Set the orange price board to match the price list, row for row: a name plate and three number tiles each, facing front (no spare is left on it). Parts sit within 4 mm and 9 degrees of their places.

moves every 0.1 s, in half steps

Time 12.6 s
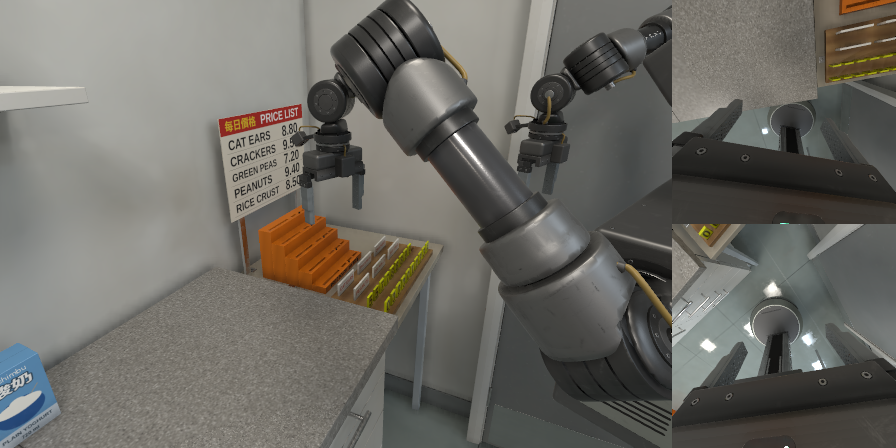C522 R604570452500600500578500563110e669485461 L496570433500600500578500563110e513499370

hold
R500498500 L500498500
R500490500e500490500 L500490500e500490500
R500480500e500480500 L500480500e500480500
R500470500e499470502 L501470498e498470499
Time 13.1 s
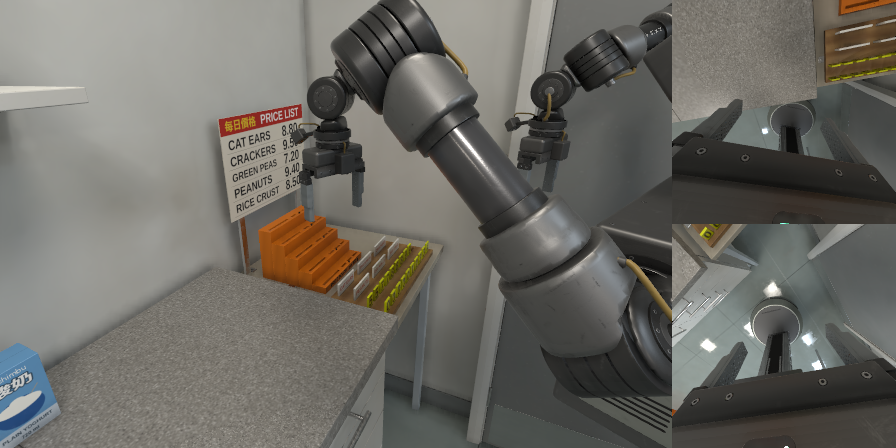C522 R604569452500600500578500563110e669483461 L496569433500600500578500563110e513497370

R501464498e500462500 L501462498e498464499
R501454498e501456498 L500454500e502456501
R500446500e502454497 L500446500e506452501
R500448500e504454498 L500448500e506452501
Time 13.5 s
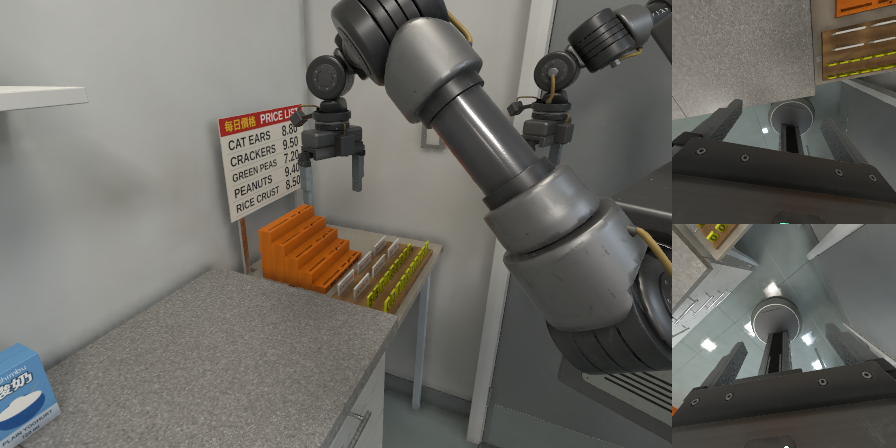C522 R604559452500600500578500563110e669475461 L496559433500600500578500563110e513488370

R500450500e501454498 L500450500e504454500
R500454500e500456500 L500454500e502456501
R500458500e499456502 L500458500e498458499
R500460500e499456502 L500460500e498458499
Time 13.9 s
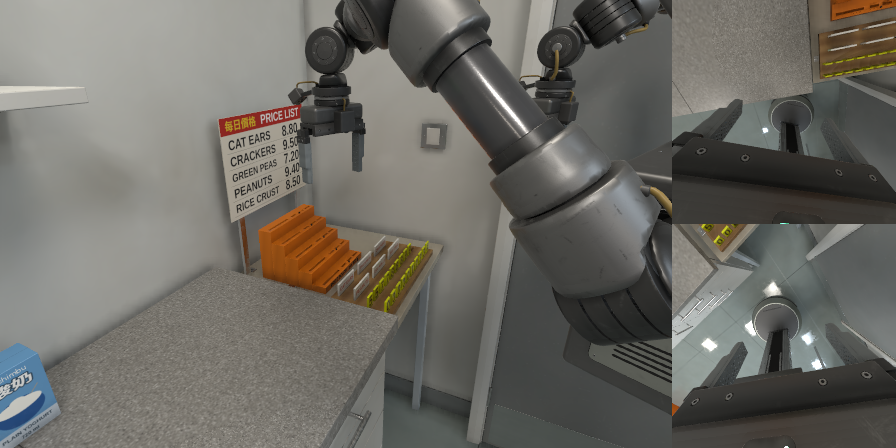C522 R604549452500600500578500563110e670466460 L496549433500600500578500563110e514479370

R500456500e500456500 L500456500e500456500
R500456500e500456500 L500456500e500456500
R501456498e500456500 L501456498e500456500
R501458498e500456500 L500458500e498456499
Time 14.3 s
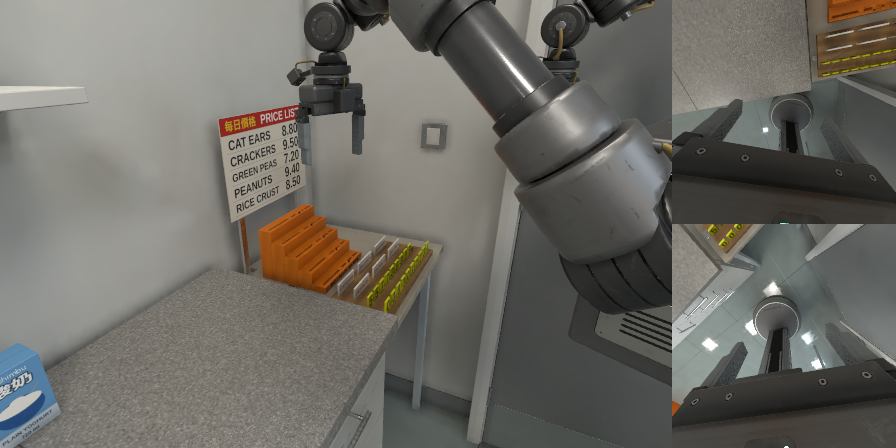C522 R604540452500600500578500563110e670457460 L496540433500600500578500563110e514470370

R500456500e500456500 L500454500e500456500
R500456500e500456500 L500456500e500456500
R500456500e500456500 L500456500e500456500
R500454500e500456500 L500456500e500456500
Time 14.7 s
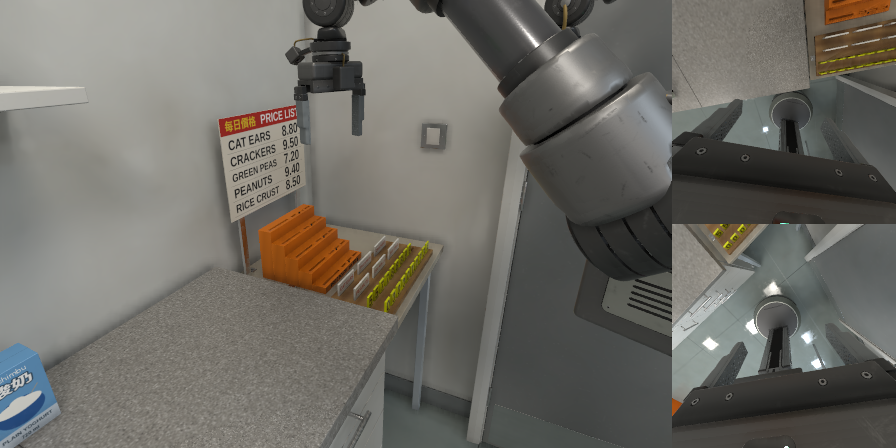C522 R604531452500600500578500563110e670448460 L496531433500600500578500563110e514461370

R500454500e500456500 L500454500e500456500
R500458500e499456502 L500458500e498456499
R500458500e500456500 L500456500e500456500
R500456500e500456500 L500456500e500456500
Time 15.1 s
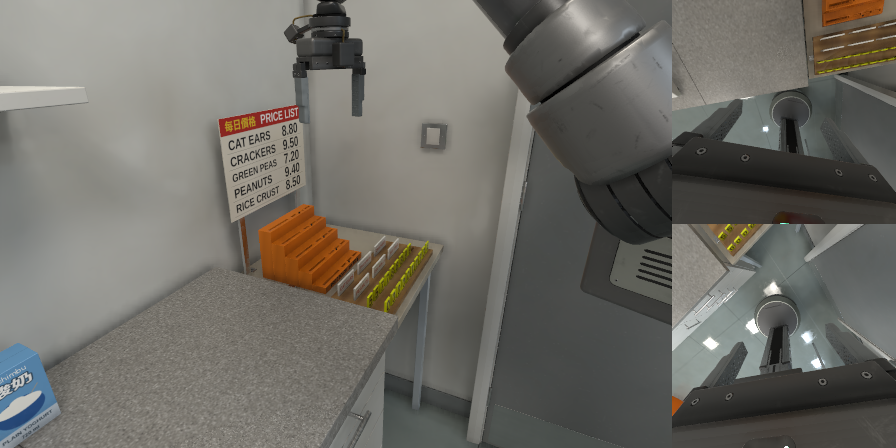C522 R604522452500600500578501563110e669439460 L496522433500600500578500563110e514452370

R500456500e500456500 L500456500e500456500
R500456500e500456500 L501456498e500456500
R501456498e500458500 L501456498e500458500
R501456498e500458500 L500456500e500458500
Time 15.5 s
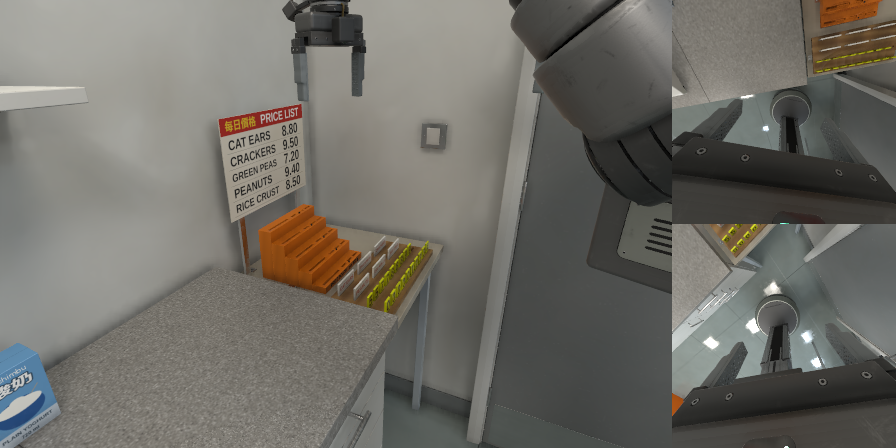C522 R604513452500600500578500563110e670430460 L496513433500600500578500563110e514443370

R500460500e499458502 L500460500e498458499
R500468500e497458505 L500468500e494460499
R500476500e495466504 L500476500e492468498
R500486500e498480503 L500486500e494482499
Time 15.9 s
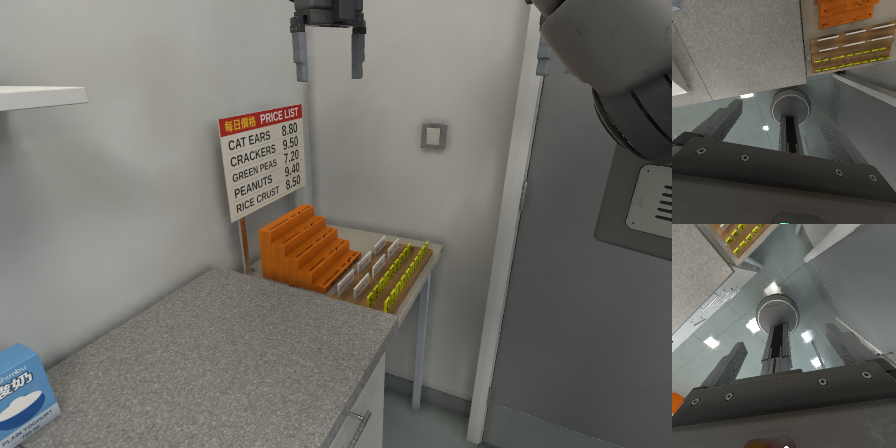C522 R604506452500600500578501563110e669421461 L496506433500600500578500563110e513435370

hold
hold
hold
hold
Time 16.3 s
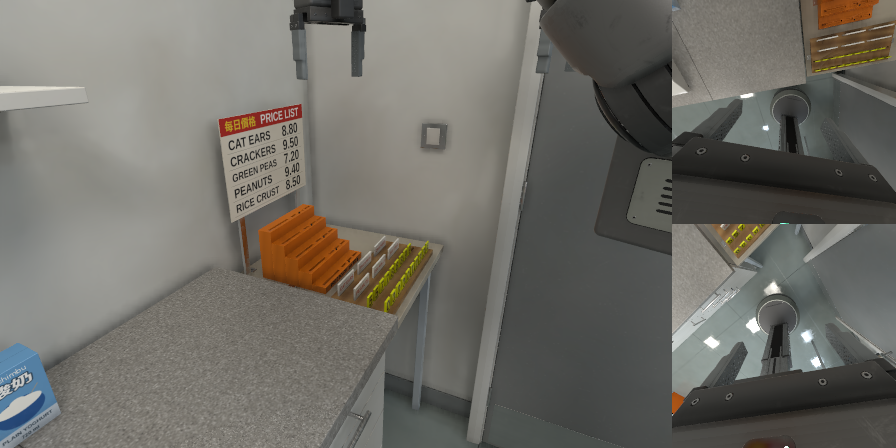C522 R604506452500600500578501563110e669421461 L496506433500600500578500563110e512434370

hold
R495504501
R476518509498500499500e473498495
R452540523497500498500e442498492
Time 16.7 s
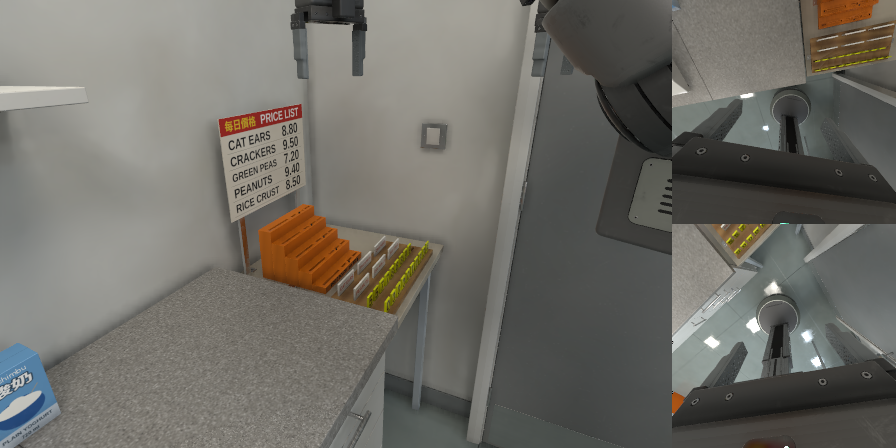C522 R602507452500600499578501563110e667421461 L496505432500600500578500563110e512434370

R430560536e417500488
R423572548e406504486
R432570553502500501500e411508485
R449554547503500502500e434508487
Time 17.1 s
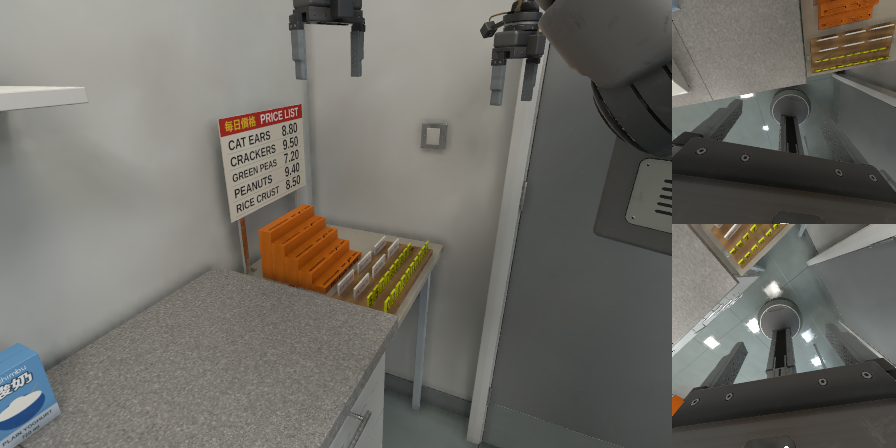C522 R587522463501600498578500563110e649422459 L495506433500600500578500563110e512434370

R474530529502500504500e463506492
R494510510
hold
hold
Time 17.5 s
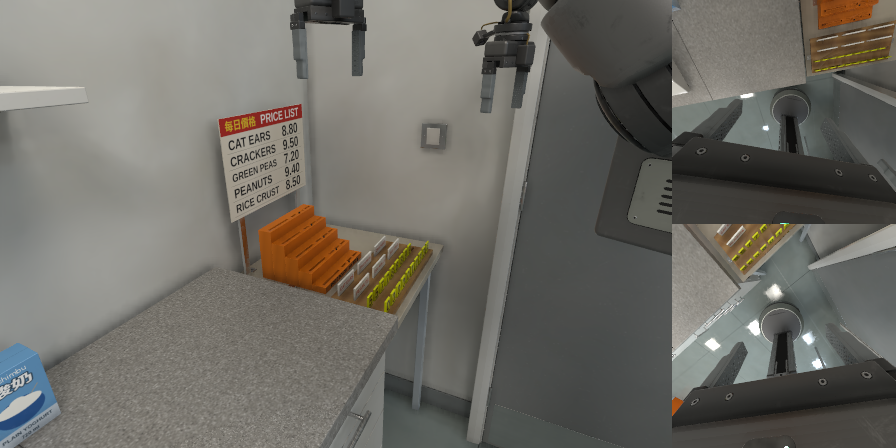C522 R585525465500600499578501563110e644422458 L496505433500600500578500563110e512434370

hold
hold
hold
R497498501
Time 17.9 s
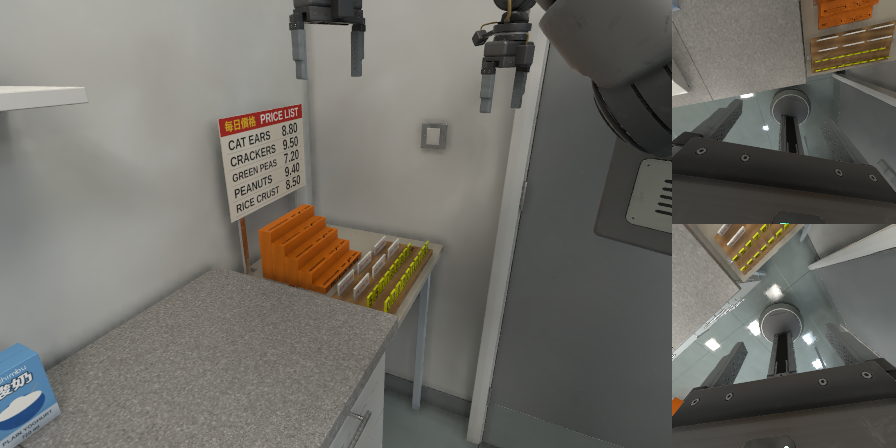C522 R585525465500600499578501563110e644422458 L496506433500600500578500563110e512434370

R500498500
hold
hold
hold
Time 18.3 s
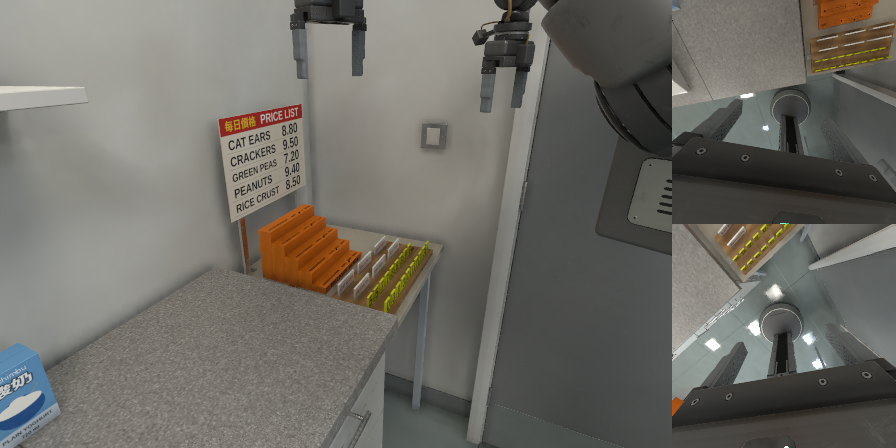C522 R585525465499600499578501563110e644422458 L496505433500600500578500563110e512434370

hold
B505500499
B516500498
B531500496
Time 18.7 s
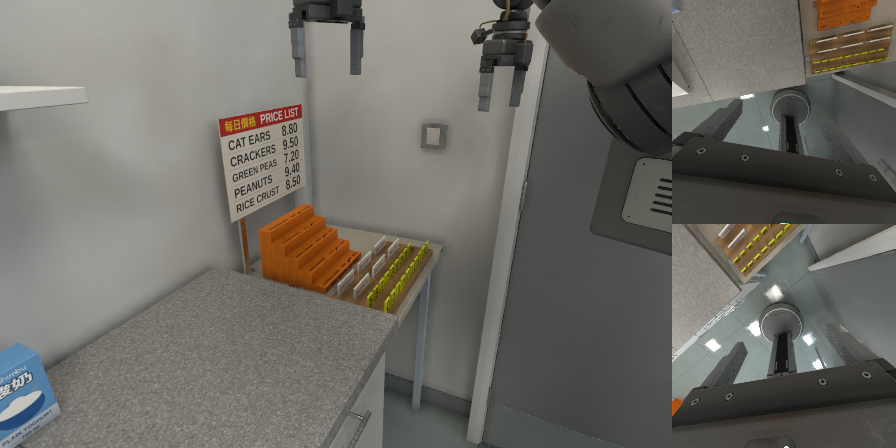C522 R584524467499600500578501563110e642422460 L495505434500600500578500563110e511434372

B544500494
B554500492
B560499491
B563499490
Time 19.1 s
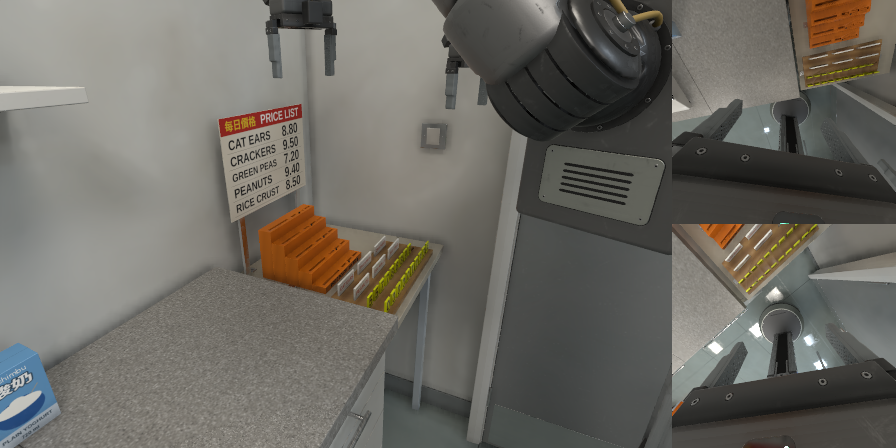C522 R571525488500600499579501561110e632422476 L481506457500600500579500561110e498434391

B562499491
B557500494
B549500494
B539500495
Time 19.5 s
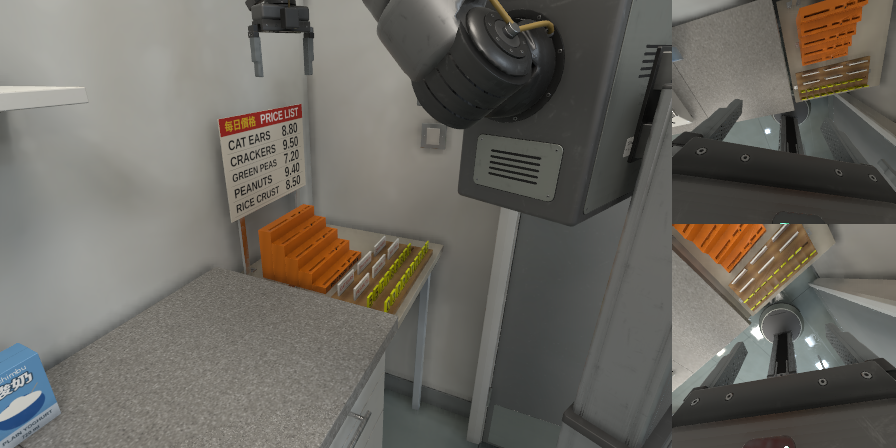C522 R560525506500600499581501559110e620422494 L469506478500600500580500559110e485434412

B526500495
hold
B502500504
B499500514
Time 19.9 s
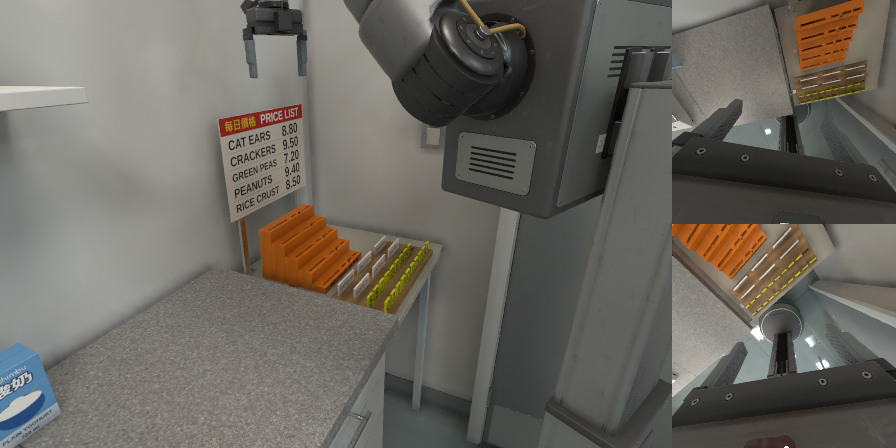C522 R557525510500600499581501559110e616422500 L467506481500600499580500559110e481434418

B499500526
R495500497 L496500495 B499500536
B500500545
B501500554
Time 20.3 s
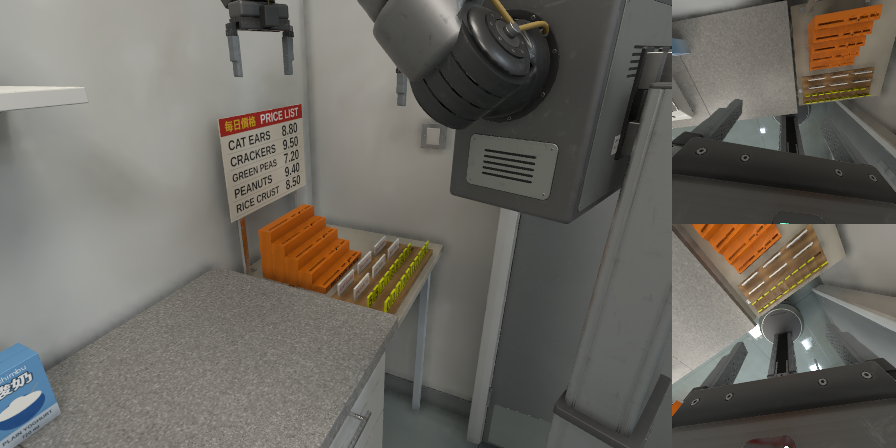C522 R546525505499600499574501568110e607422501 L459505466500600500574500568110e480434407

L496502500 B501500562
B500500570
R505496494502498501500 B500500574
B500500579
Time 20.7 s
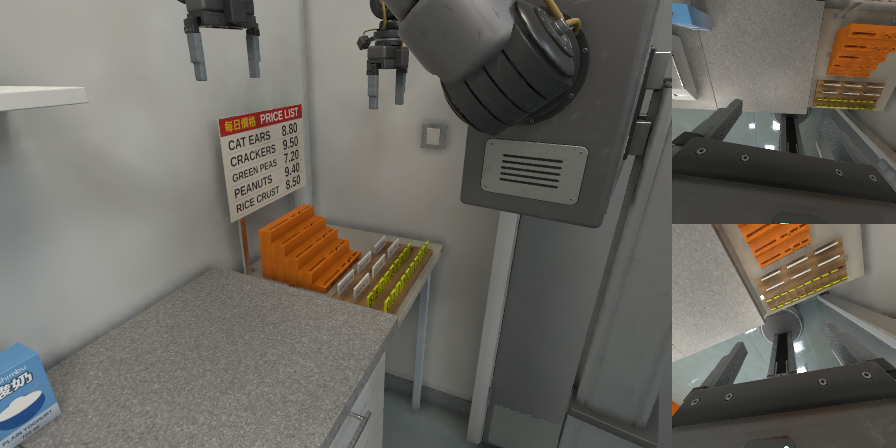C522 R528525495499600499561501580110e587422501 L449506442500600500561500579110e480434385

B500500582
R497502500 L497502500 B499500585
B500500586
B500500585
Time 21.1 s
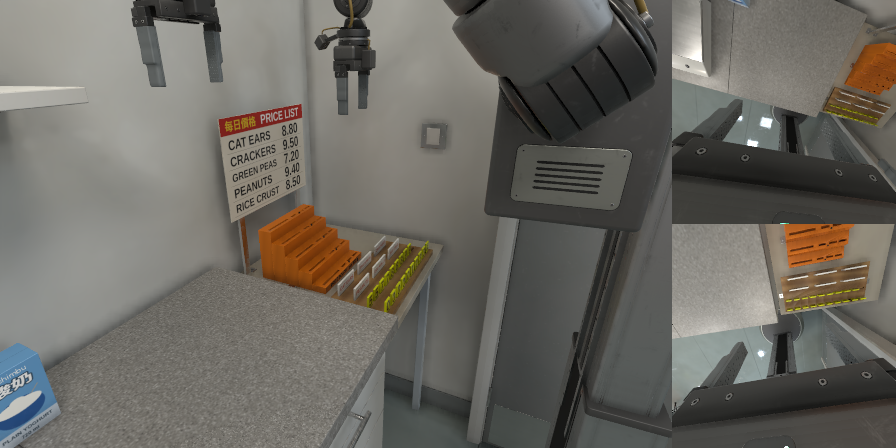C522 R507525476500600499540501592110e563422496 L443506406500600500540500592110e487434357

B500500584
B500500580
B500500576
L501498502 B500500569
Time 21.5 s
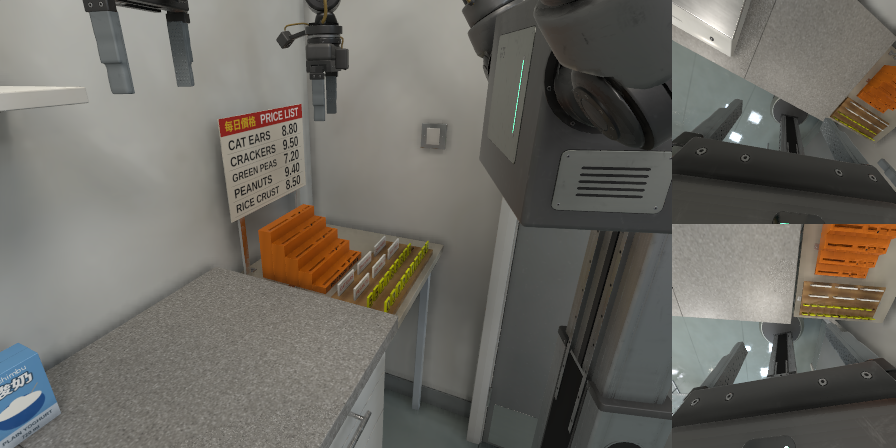C522 R491525451500600499515501599110e542422486 L447506367500600500516500599110e500434334

B500500562
R501500504 B500500555
L501500504 B500500546
B500500537
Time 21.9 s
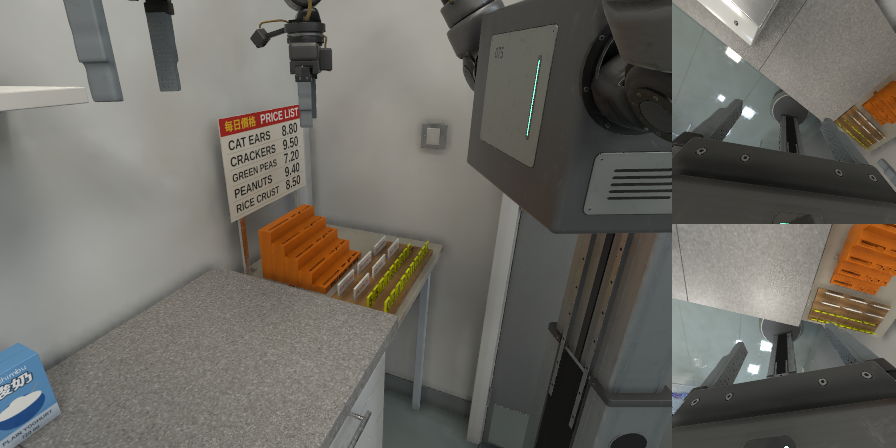C522 R485525435500600499500501600110e529422477 L454506345500600500501500600110e512434319

L501500504 B500500526
R501500504 B500500516
R501500506500502500500 L499498506
hold
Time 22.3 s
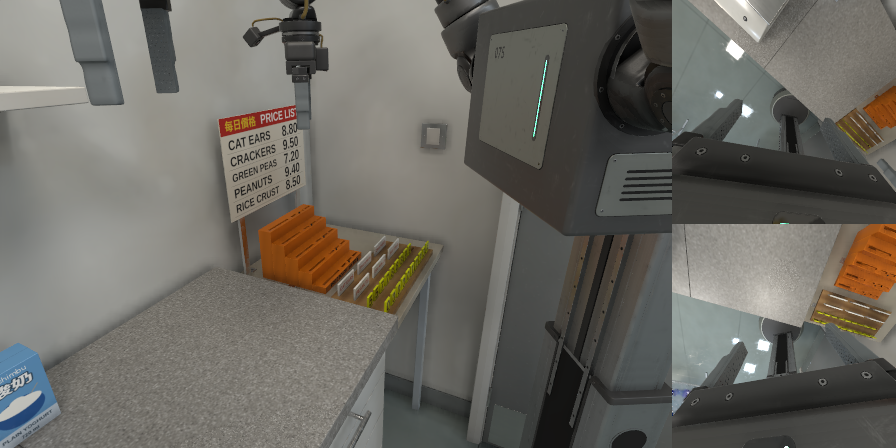C522 R484525431500600500497500600110e525422473 L456505340500600500497500600110e516434316

hold
hold
hold
hold
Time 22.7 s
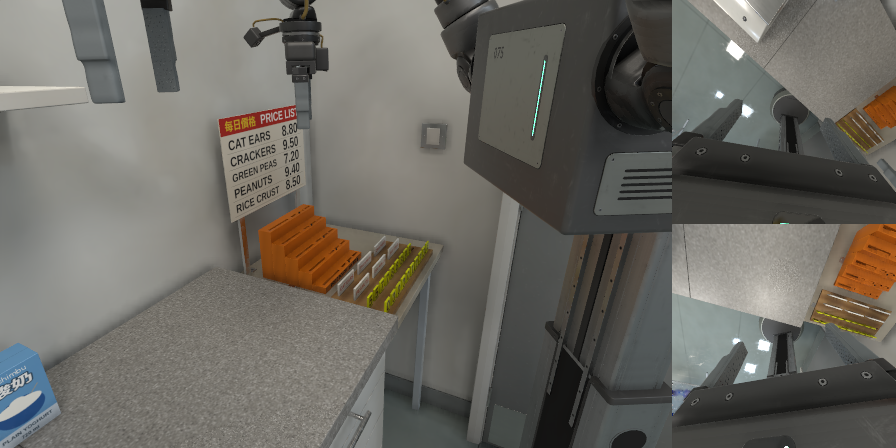C522 R484525431500600499497501600110e525422473 L456505341500600500497500600110e516434316

E496501
E477503
E445508
E412513
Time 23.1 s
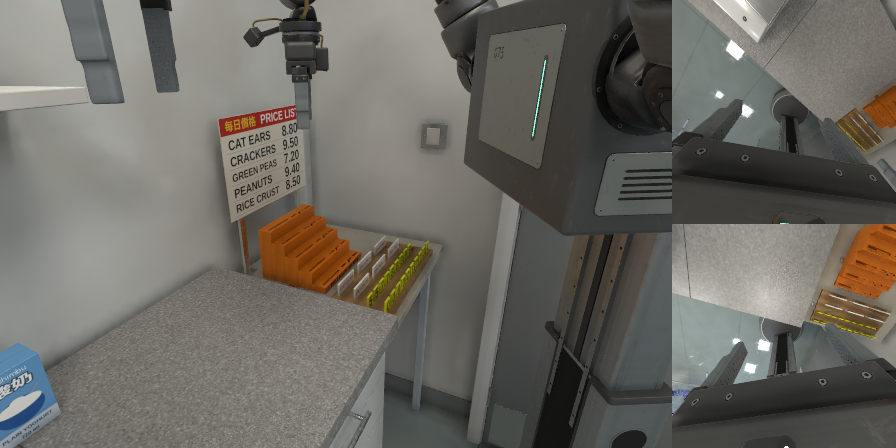C522 R484525431500600499497501600110e525422473 L456505341500600500497500600110e516434316

E390516
E388517
E406514
E439509
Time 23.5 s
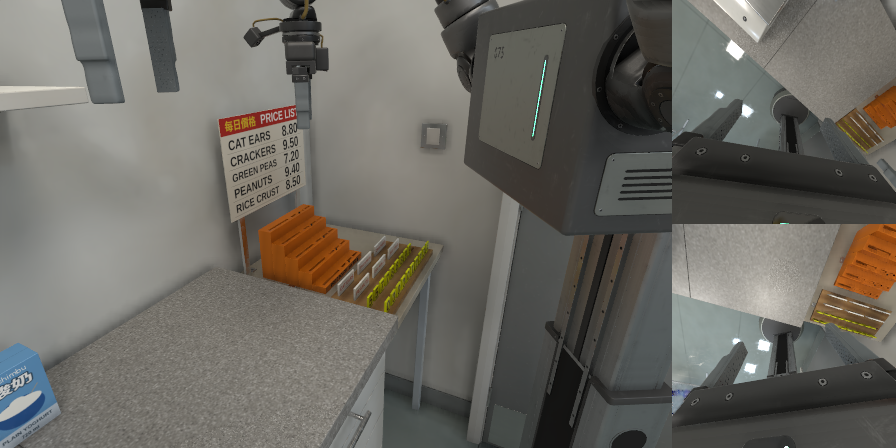C522 R484525431500600499497501600110e525422473 L456505340500600500497500600110e516434316

hold
hold
hold
hold
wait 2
